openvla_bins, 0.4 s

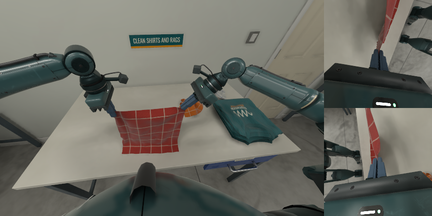R 93 -7 454, -65 58 50, -12 -73 68, 2. L -193 20 427, 7 68 73, 12 72 -68, 2. Base. Head -7 43. Camera 1381, 0 -73 -68

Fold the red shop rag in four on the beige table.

125 124 160 121 128 127 0 125 123 160 120 129 128 1 128 128 128 128 128
